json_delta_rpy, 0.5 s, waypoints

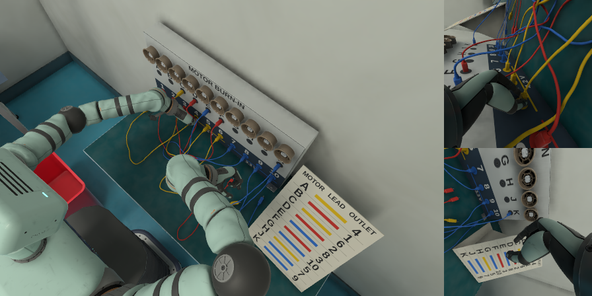R 464 -218 302, -2 -57 -82, 100 -3 0, 12, tips 13 22 104, 13 57 105, 6 36 62. L 662 147 66, 58 3 -81, -4 100 0, 1, tips 13 -30 104, 13 -50 105, 6 -37 54. Base. Camera 228 -337 1075, 37 27 -89, 65 -76 4

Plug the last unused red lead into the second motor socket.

{"right": {"position": {"x": -0.3, "y": 0.2, "z": 0.2}, "thumb": {"thumb_x": -0.2, "thumb_y": -0.1, "thumb_z": 0.0}, "index": {"index_x": -0.2, "index_y": 0.5, "index_z": 0.0}, "middle": {"middle_x": 0.0, "middle_y": 0.1, "middle_z": 0.1}}, "left": {"position": {"x": -0.1, "y": 0.5, "z": 0.3}, "rotation": {"roll": 0.0, "pitch": 0.0, "yaw": 0.1}, "grip": 0.15, "thumb": {"thumb_x": 0.0, "thumb_y": 8.3, "thumb_z": 0.6}, "index": {"index_x": -0.9, "index_y": -7.1, "index_z": 0.3}, "middle": {"middle_x": -0.5, "middle_y": 0.9, "middle_z": 6.8}}, "base": {"forward": -0.1, "left": 0.0, "turn_left": 0.0}}
